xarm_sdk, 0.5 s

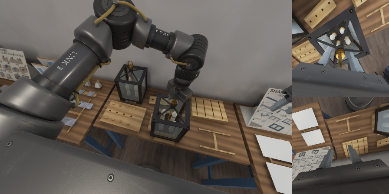R 491 -470 382, 0 0 -100, -1 100 0, 48. L 478 -46 308, 0 0 -100, -66 -75 0, 53. Base. Head 14 52. Camera 123 18 769, 60 15 -79, 25 -97 0
right.set_servo_cartesian([490.8, -469.7, 382.2, -179.9, 0.0, -179.4])
right.set_gripper_position(368)
left.set_servo_cartesian([478.0, -45.6, 307.9, 180.0, 0.3, -41.7])
left.set_gripper_position(409)
base.move(0.0, 0.0, 0.0)
head.move(14.3, 52.0)

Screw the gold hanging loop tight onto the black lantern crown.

right.set_servo_cartesian([490.5, -469.6, 382.4, -179.8, 0.0, -179.4])
left.set_servo_cartesian([477.2, -45.5, 307.7, 180.2, 0.0, 26.1])
